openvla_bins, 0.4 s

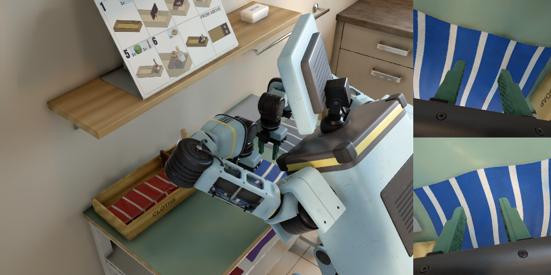R 220 57 1518, 3 79 61, 79 35 -50, 45. L 118 140 1418, 4 79 61, -80 -34 49, 45. Base. Camera 1052, -4 -79 -61

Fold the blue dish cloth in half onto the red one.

131 152 145 128 129 129 103 129 152 147 128 131 130 104 128 128 128
